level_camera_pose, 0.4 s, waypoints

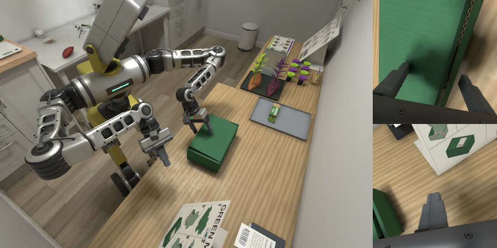R -68 618 355, 39 76 -52, -80 0 -60, 0. L 86 699 572, 42 88 -23, -77 48 43, 84. Base. Camera 1552, 1 75 66, 100 -1 0
R483655339539576448420500440000 L521675393542588477423548543084 B500500500

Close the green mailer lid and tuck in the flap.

L521678393543587476424550542083
